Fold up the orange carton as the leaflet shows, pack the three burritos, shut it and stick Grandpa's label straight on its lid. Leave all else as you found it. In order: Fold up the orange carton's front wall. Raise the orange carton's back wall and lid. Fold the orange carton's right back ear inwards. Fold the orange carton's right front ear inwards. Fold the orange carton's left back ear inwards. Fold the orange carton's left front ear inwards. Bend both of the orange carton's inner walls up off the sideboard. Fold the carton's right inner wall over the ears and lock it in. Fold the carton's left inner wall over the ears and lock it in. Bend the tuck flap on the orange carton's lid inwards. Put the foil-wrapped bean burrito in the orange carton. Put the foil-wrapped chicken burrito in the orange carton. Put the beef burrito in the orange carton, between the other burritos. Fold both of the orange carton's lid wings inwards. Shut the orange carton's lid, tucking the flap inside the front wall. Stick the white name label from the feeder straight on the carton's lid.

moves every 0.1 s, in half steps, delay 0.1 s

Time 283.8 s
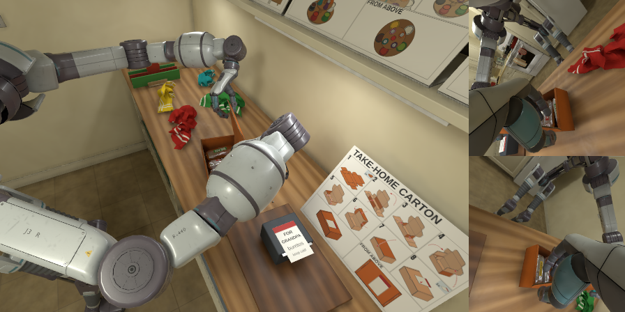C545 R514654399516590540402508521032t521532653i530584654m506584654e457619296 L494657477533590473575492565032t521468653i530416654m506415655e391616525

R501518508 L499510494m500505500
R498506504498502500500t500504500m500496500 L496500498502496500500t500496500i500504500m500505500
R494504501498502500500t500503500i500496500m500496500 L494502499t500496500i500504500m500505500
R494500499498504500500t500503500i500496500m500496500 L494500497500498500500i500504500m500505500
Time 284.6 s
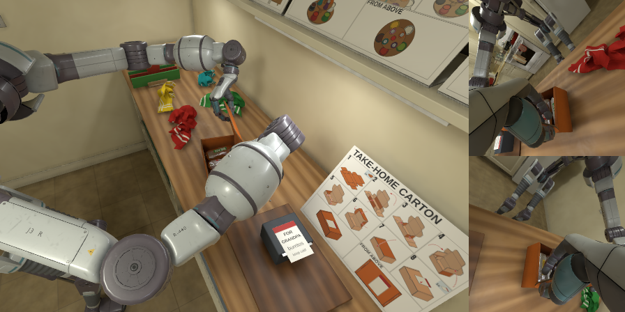C545 R513658400517591537403509524015t522539653i530576654m506574654e457621298 L493659475533592476573492568013t522460653i530425654m506427655e391617525

R494500499t500503500i500496500m501500500 L494500497500498500500i500504500m500500499
R496500500498502502500t500498500i500496500m500501500 L494500497500496502500i500505500
R496500500500502502500i500496500 L494500497502494502500i500505500
R494500501500506502500i500496500 L491502491502484502500i500505500e485498513
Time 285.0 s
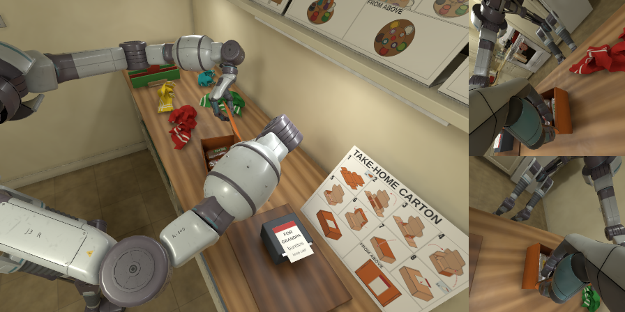C545 R512658400517592536404508526012t522540653i530571654m506574655e457621297 L492659474533592477571492570013t521463653i530431655m506428654e390617525

R492502501498510502500i500496500 L487500485500470504500t500497500i500501500e470498522
R486500503498520502500i500495500 L483500483500462504500t501489497i500504498m500502499
R479500506498530502500t500504499i500498499m500498499 L483500483500462504500t502480494i500509495m500505498
R479502506498534502500t501514497i500494497m500495498 L484502481498462504500t503475492i499512494m501507497
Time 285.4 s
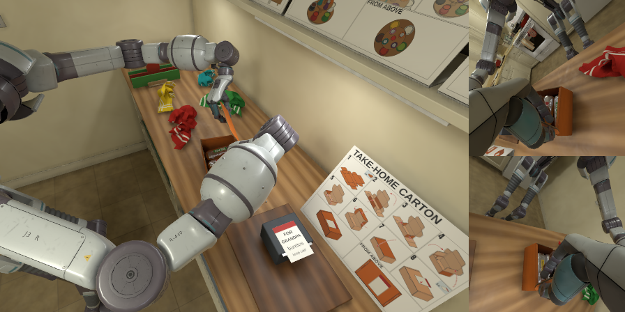C545 R510658401520592532407507536012t522538653i530566655m506574655e456622295 L490660472534593486555493583008t521460653i530435653m506428654e385617529

R481500508500534504500t501518495i500493496m500494498e489502467 L488500479498462504500t502480493m501508497
R481500508500536504500t501514496i500495498 L490498479496462502500m501509496
R481500510500536504500t501512496i499497499m501495498 L492500477496462500500t501486496i500506498m500507498e466498521
R481500514502534502500i499496499 L492500477494462497500t501490497i501504499m500503499e464496521
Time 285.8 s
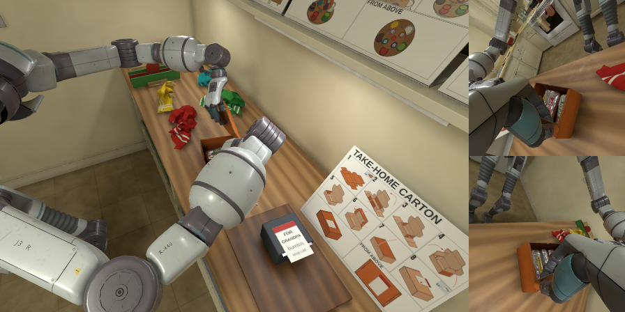C545 R506659402525594525419506559002t522544652i530562652m506571654e453623288 L487660468535594494530495595000t522455652i529439651m507431653e378618533

R481500516504534500500i499495498m500495498 L494500475494462497500
R483500517506536501500t500514496i500493497m500496499 L496500476494462497500i500505498
R485502517506536501500t501516495i500491496 L496502476494462497500t500486496i499507497m500503499
R487500517504534500500t501519493i500490495 L498502478494462496500t500484495i499509497m500503499
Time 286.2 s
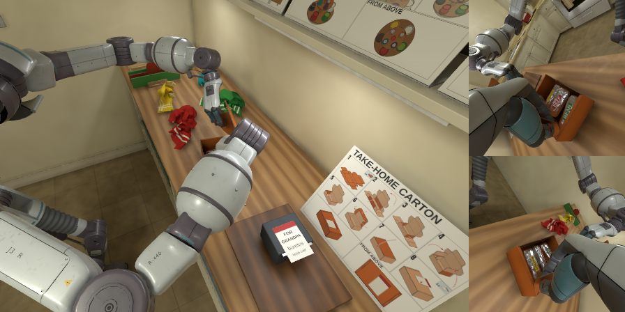C545 R502659405530593519437504577000t522544652i529562652m506567653e451624282 L486660464536593502502497600000t522456652i530438652m506433652e372618537

R486500519504534500500m500498499e492496479 L500502480496464496500t501482494i500510496m500503499
R486500519506534499500t501519493i500488495m500497499e492494479 L502502480496464496500t501481493i500511495m500503499
R491500517506534499500 L502504480496462496500t501480493i500512495m500503499
R493502515504534498500t500519494i499487495 L502504480494462496500
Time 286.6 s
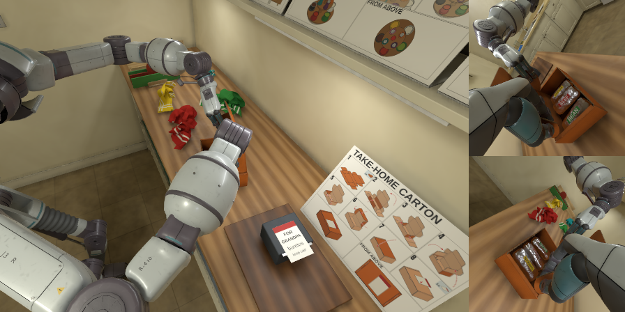C545 R500659408534593514458502591000t523545652i530562653m506566652e449623278 L486660460536593510475500597000t522456652i530439652m506434652e368617539

R492502517504534498500 L502504480497464492500e492496505
R492502519504534496500 L495508488504476482500
R494502518504534496500 L489512491511488471500
R493502513507530493500 L482516494513494463500
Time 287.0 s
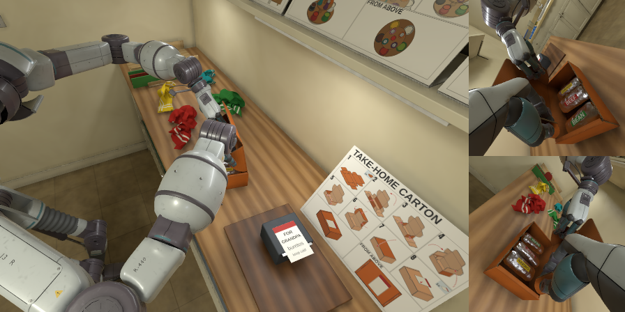C545 R499660411537592507482499598000t522545653i529562653m506566652e448624277 L486661457541589518454503589000t522456652i530439653m506435652e366617540

R489504509507524487500 L482520494513496461500
R484510503508516477500e486514481 L480522496515498461500
R482516496507510470500t500519493i500486494m500499500 L482526496515498461500
R480518494507504468500 L482528496515498461500
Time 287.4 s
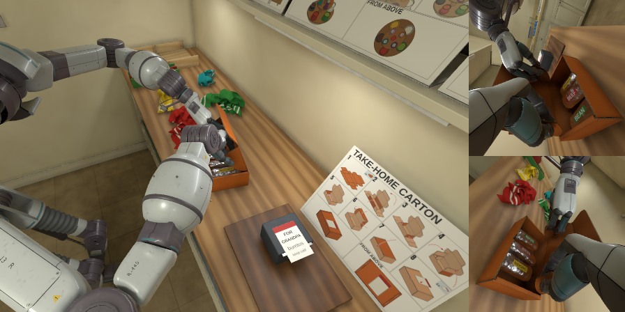C545 R497661412548587505498495600000t522545653i529562653m506566652e447626275 L483664457563573528453507588000t521456652i530439653m506435652e357622542

R480522494507502468500 L484528497515500461500
R480522494507500466500 L486528499515500461500
R482524494507500466500 L488530501515498461500
R482526494507500466500 L488530501515496461500i499512494m500501500
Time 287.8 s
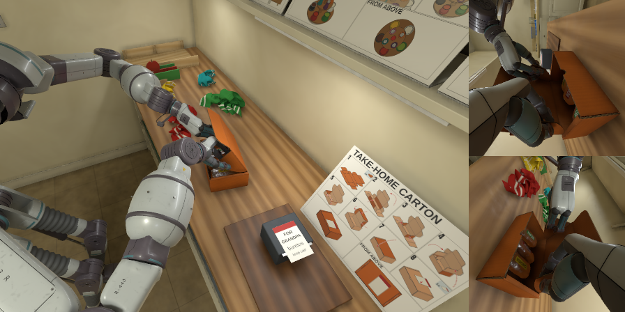C545 R493665411567574509498490599000t522545653i531562653m506566653e441634269 L481667456579551534455511589000t521456652i530439653m506435652e347634542

R484530495505500466500 L490530499515496461500
R486530495505500466500 L492530499518498459500
R488530497505500468500 L494530501515498461500e451584464
R492522497504500478500 L496520502510496475500e468556473
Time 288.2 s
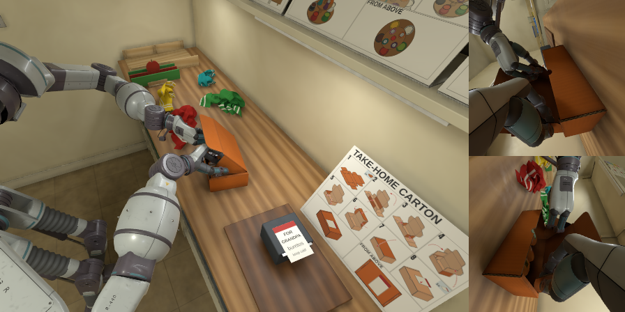C545 R491670410581557512495486599000t522545653i531561653m506566653e433645265 L479672455589525538457515589000t521456652i531440652m506434653e338651537

Le487526485
L502502502504498496500
hold
hold
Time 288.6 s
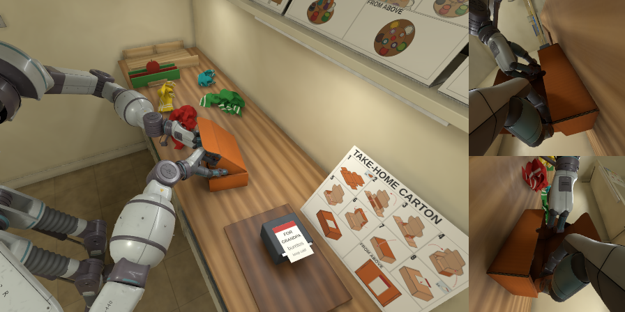C545 R490671410585551513494484599000t522545653i531561653m506566653e429650264 L478673455590518540458515589000t521456652i531440652m506434653e333658534

Rm500499500 L502500502t503479493m500502499
Rt500510497i499493497
Rt500499500i500499500m500500499
Ri500501500m500501500
hold
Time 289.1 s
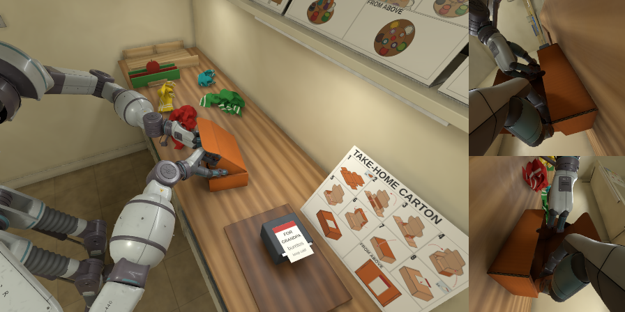C545 R490671410585551513494484599000t522544653i531562653m506567653e429650264 L478673455590517540457515589000t521456653i531440652m506434653e333658534

Rt501501500i500502500m500502501
Rt501500500i500502500m500502500
Rt501496499i500506500m500506500
Rt501495500i500511501m500507501
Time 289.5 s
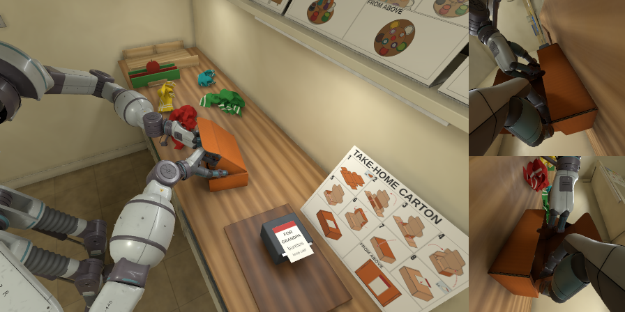C545 R490671410585551513494485599004t521542653i531563653m506568654e429650265 L478673456590517540457515589000t521456653i531440652m506434653e333658534

Rt500495500i499511501m500506501 Lt504479493i498512494
hold
Rm500502500
R500500500
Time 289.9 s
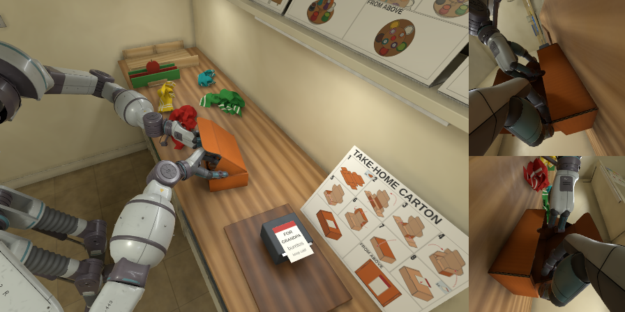C545 R490671410585551513494485599019t521536653i530575654m506575654e429650265 L478673456590517540457515589000t521456653i531440652m506434653e333658534

R486496497i500501500
R461486489t500501500
R446480477
R447478465t500502500
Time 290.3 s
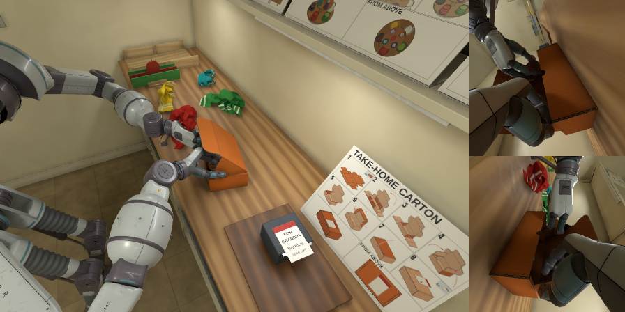C545 R487670409585551513494485599020t521535653i530576654m506576654e428650263 L478673456590517540457515589000t521456653i531440652m506434653e333658534

R469484445t500496500i500506500m500506500e475468446
R499490422500502502500t500492500i500509500m500509500
R519490419503504510500t500489500i500512500m500512500
R521484442508506523500m500504498 Lt505483494
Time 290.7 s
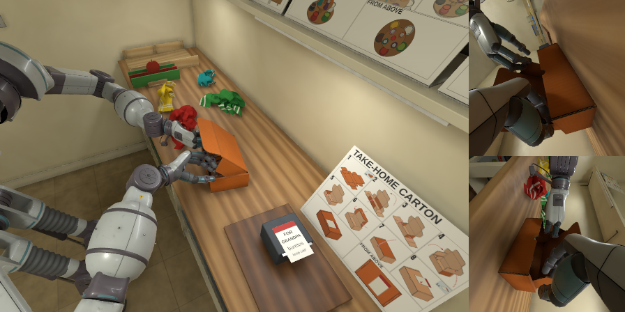C545 R480667399585551513494485599030t521533653i530581654m506587656e422645252 L478673455590517540458515589000t521455653i532440652m506433654e334658534

R517476463513510531500t500497500m499493496 Lt505482494i497515493m500505498
R516470475515512535500m499486496 Lt505483494
R511472483515512537500m500496500 Lt505484495i498513494m500504499
R513470487513510535500 Lt505482494i499514494
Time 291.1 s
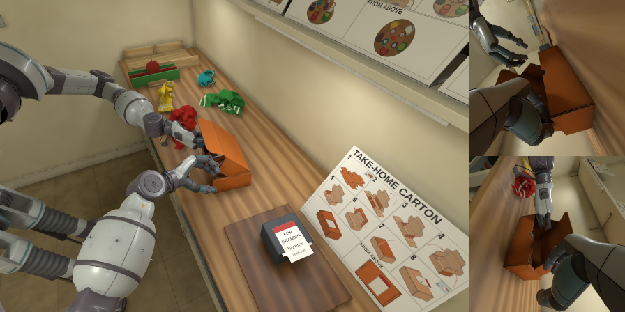C545 R482663389574566513503477597043t521526653i530589654m506591654e420635245 L478673455590517540458515589000t521455653i530439652m506433654e334658534

R517468493513514533500m500500501 Lt506481493i499514493m500504498
R522456502511520531500
R525448512508526529500e541482534 Lt506483494i500512494m500503498
R526444520506528529500 Lt506486495i501510495m501501499
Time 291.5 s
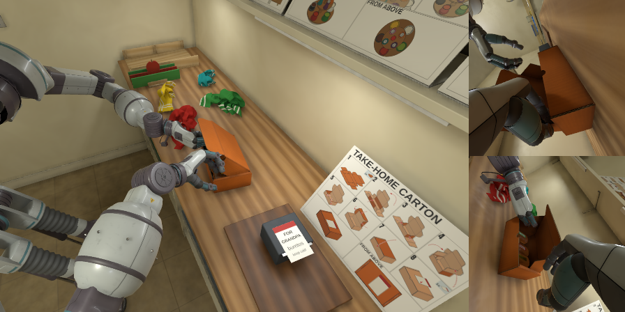C545 R485657388557581513520471594042t521526653i530589654m506589654e423630245 L478673455590517540457515589000t520456653i528439652m506433654e334658534

R528442524506528527500 Lt506484495i501512495m501502499
R528442524506528527500 Lt505482494i499514494m501504499
R528444524506528527500 Lt505481493i499515493m500504498
R528448526506528527500
